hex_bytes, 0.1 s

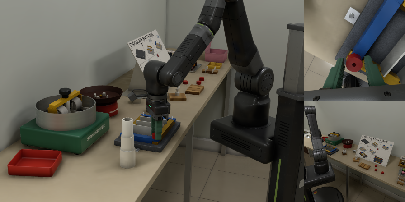R 24 583 1349, 0 100 0, -30 0 95, 34. Base. Camera 639, 0 32 95, 100 -1 0

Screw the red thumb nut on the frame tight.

8048037FF800800800FFF800800800
